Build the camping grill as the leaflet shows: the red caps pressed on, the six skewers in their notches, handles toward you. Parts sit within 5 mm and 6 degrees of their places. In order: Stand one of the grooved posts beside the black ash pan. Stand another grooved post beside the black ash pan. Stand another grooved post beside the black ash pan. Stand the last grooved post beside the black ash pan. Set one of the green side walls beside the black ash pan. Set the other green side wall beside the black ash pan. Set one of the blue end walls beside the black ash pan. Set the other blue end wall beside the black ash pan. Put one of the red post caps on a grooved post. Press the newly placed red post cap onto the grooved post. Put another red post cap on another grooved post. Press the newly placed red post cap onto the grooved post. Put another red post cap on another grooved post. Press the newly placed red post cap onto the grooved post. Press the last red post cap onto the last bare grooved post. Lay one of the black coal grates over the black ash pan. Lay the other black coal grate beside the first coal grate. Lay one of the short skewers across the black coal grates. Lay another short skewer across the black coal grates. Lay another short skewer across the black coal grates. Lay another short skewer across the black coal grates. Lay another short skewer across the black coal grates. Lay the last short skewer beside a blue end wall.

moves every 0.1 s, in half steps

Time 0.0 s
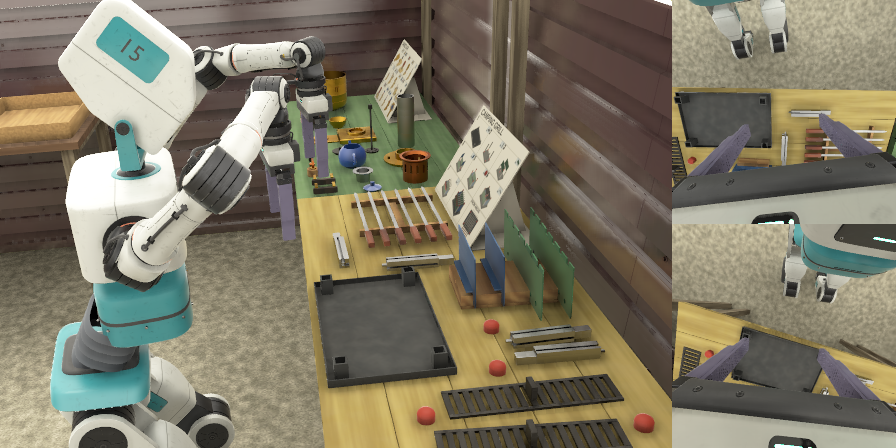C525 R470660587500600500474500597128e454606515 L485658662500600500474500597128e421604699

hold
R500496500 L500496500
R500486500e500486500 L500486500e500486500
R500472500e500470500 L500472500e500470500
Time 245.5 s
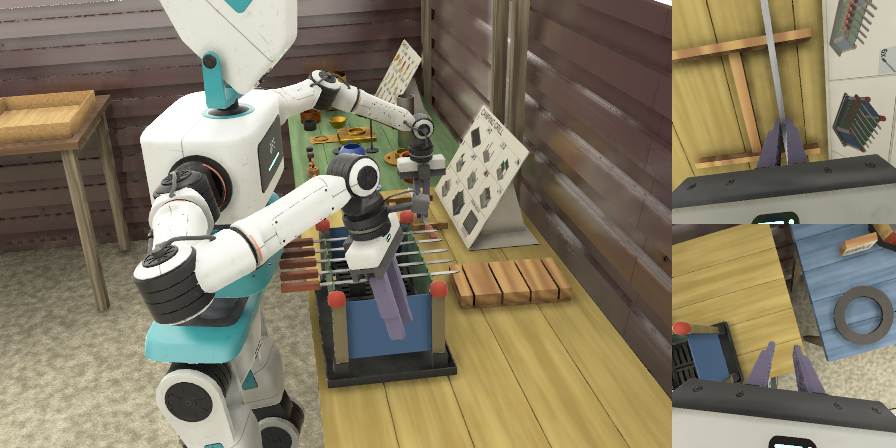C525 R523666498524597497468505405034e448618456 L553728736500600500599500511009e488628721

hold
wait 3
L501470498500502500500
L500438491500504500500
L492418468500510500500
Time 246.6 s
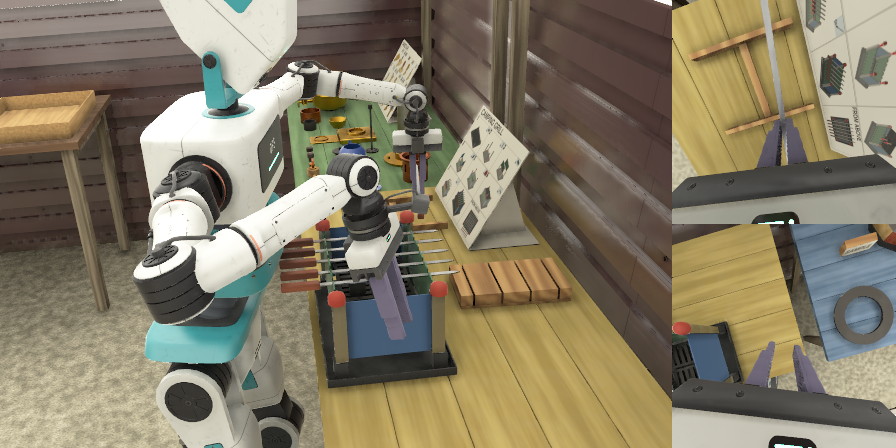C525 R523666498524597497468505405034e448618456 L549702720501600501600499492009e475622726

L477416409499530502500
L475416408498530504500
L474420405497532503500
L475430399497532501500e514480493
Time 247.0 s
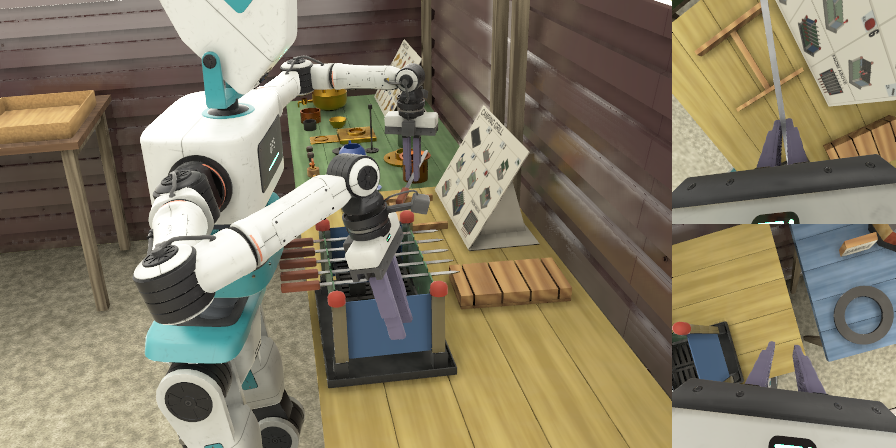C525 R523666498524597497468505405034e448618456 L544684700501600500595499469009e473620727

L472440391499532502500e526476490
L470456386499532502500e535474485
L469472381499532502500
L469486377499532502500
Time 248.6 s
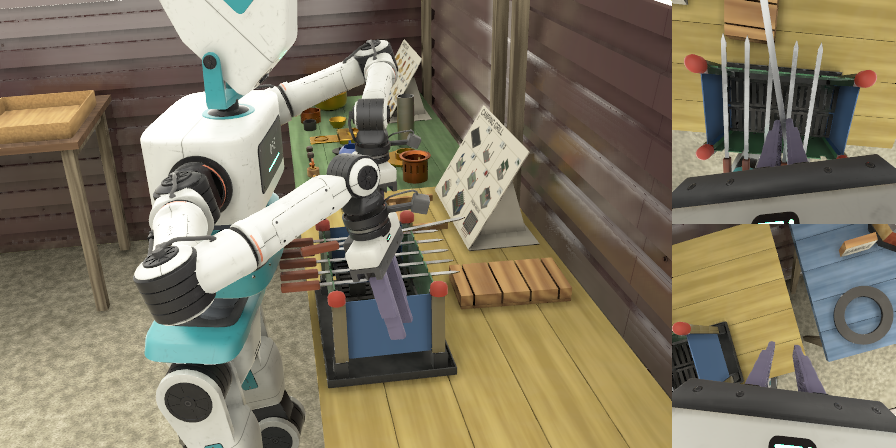C525 R523666498524597497468505405034e448618456 L516676594500600501530501405009e523600667

L468518379497530501500
L473524394497526501500
L479532419498520499500
L489538451496512498500
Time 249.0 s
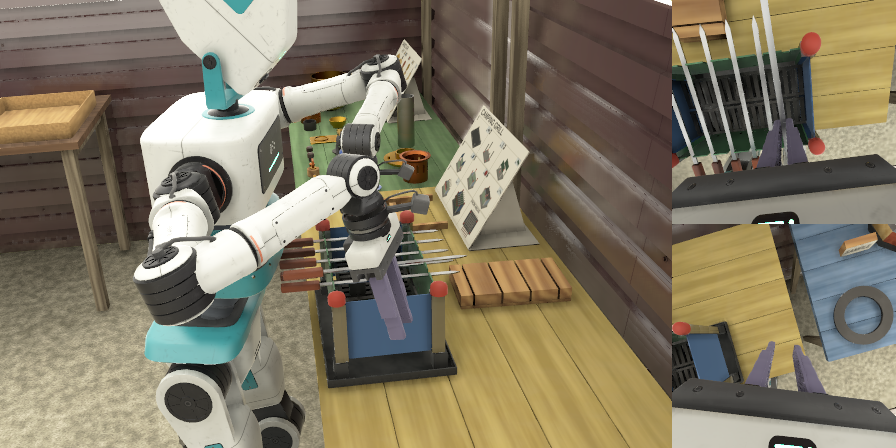C525 R523666498524597497468505405034e448618456 L510681571500600501511501401009e525604644

L495540478
L499526493
L501510498
hold
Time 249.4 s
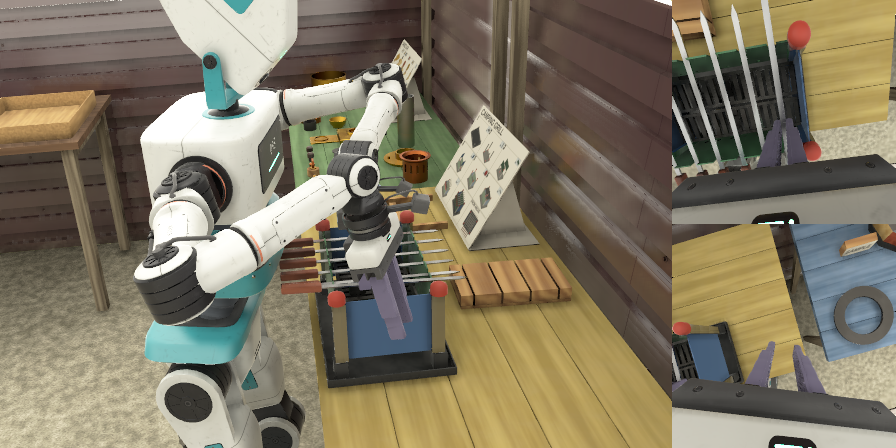C525 R523666498524597497468505405034e448618456 L509687569501600499509499400009e526607641

hold
hold
L500504500
L497508501502500501500
L497510501
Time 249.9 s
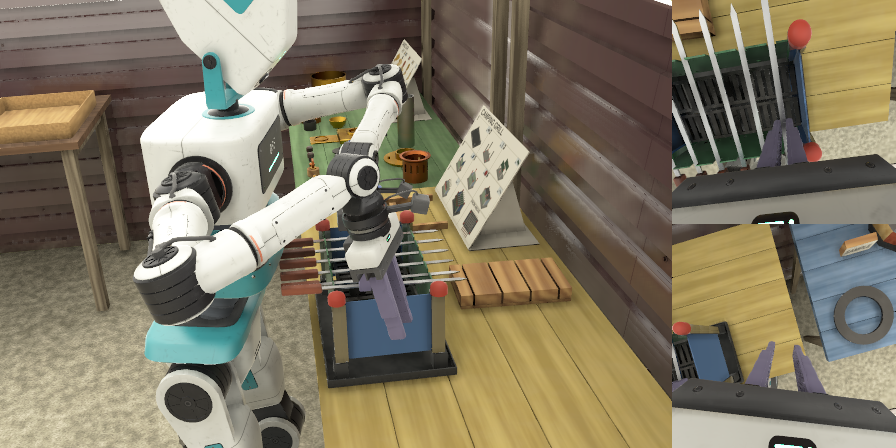C525 R523666498524597497468505405034e448618456 L509688569500600500509499400009e526607641

L497508501
L500508500
L500510500e500498500
L500510500
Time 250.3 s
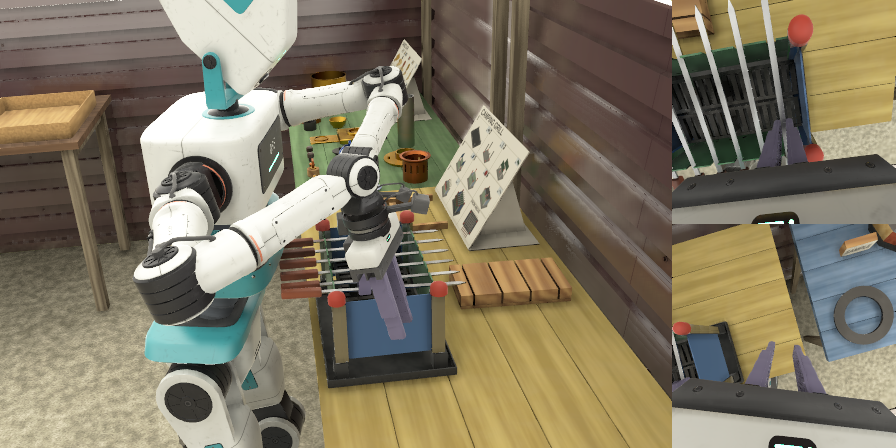C525 R523666498524597497468505405034e448618456 L509690569500600500509500400009e526608640

L500510500
L500510500
L499508502
L497506501
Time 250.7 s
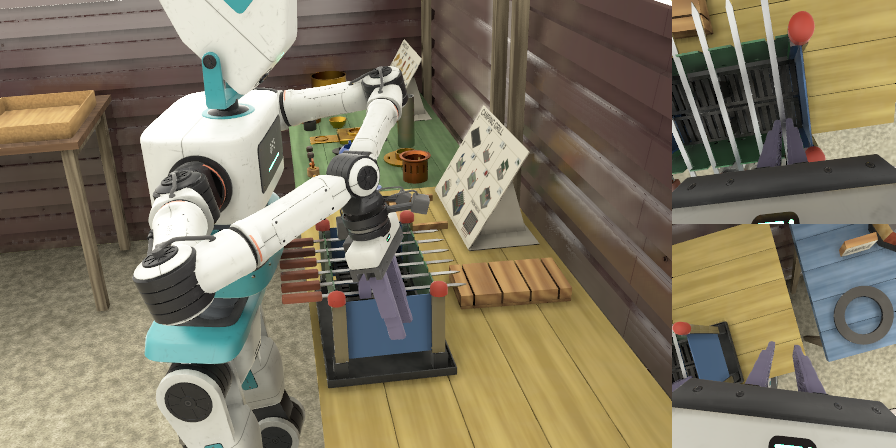C525 R523666498524597497468505405034e448618456 L509692569501600500509500400009e526608640

L500504500
hold
hold
L498502499499500502515
hold
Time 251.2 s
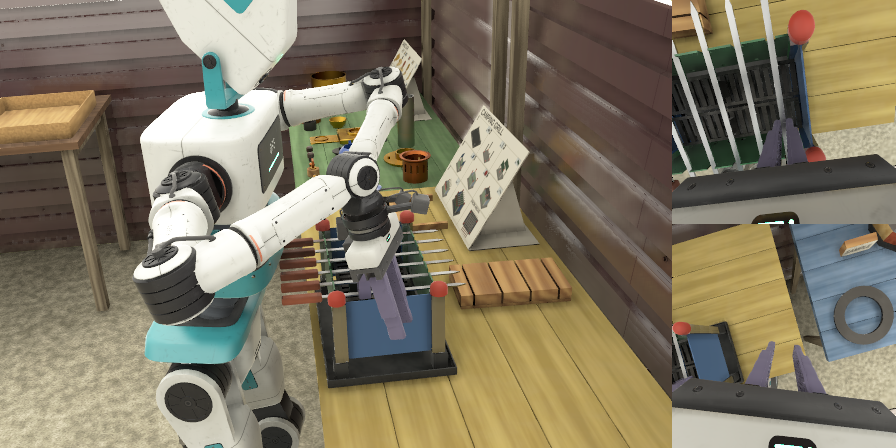C525 R523666498524597497468505405034e448618456 L509692569501600500509500400009e526608640

L500502500
hold
L500502500
hold
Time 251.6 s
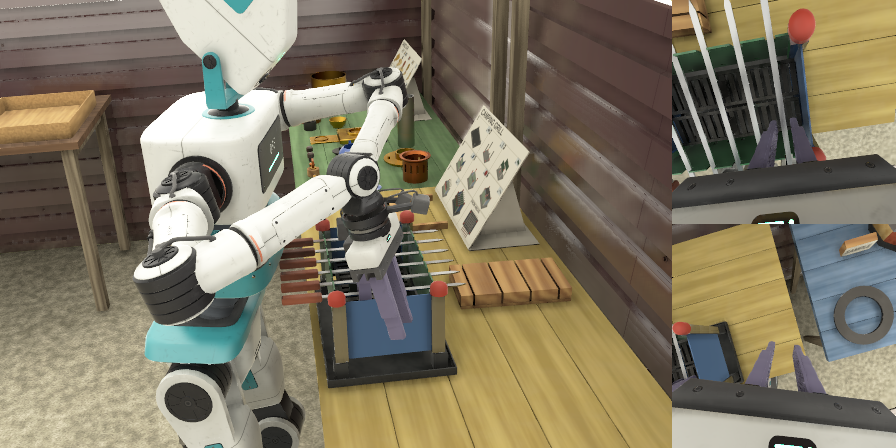C525 R523666498524597497468505405034e448618456 L509693569501600500509500400024e526609640

L500496500
L500474500
L501450503500500500536
L499434513
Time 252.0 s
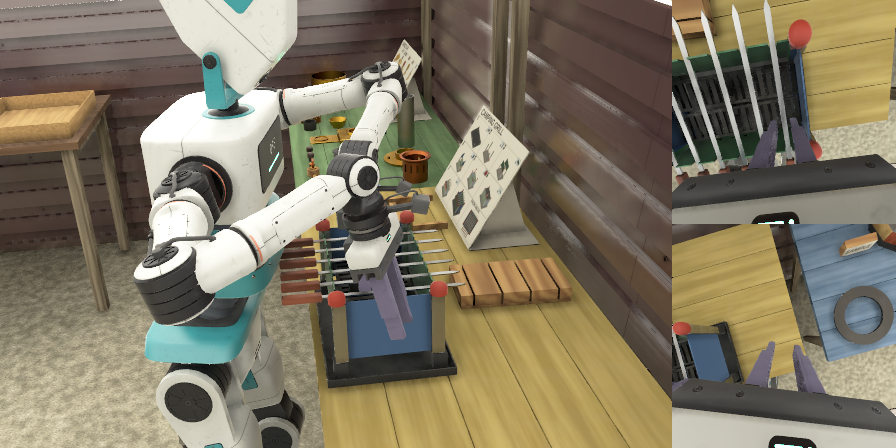C525 R523666498524597497468505405034e448618456 L509685569500600500509500400026e525606641

L494428528
L490434557
L488444582
L485450592
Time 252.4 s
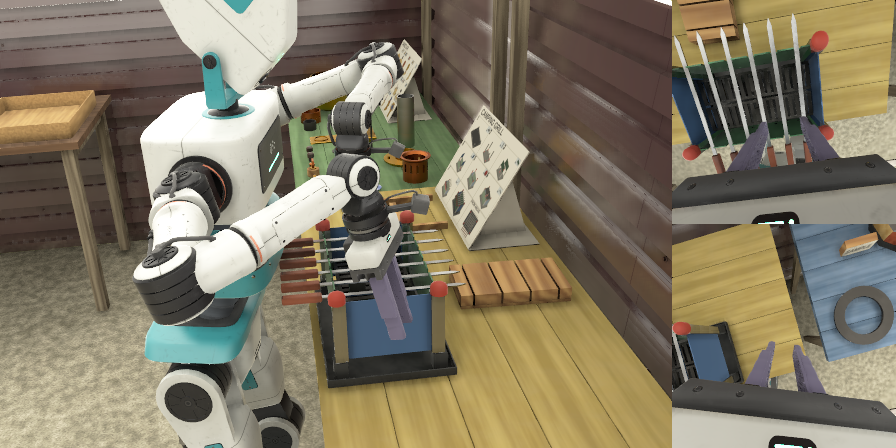C525 R523666498524597497468505405034e448618456 L507671583501600499509499400060e524598654

L485454588
L489466569
L492478547
L497488523
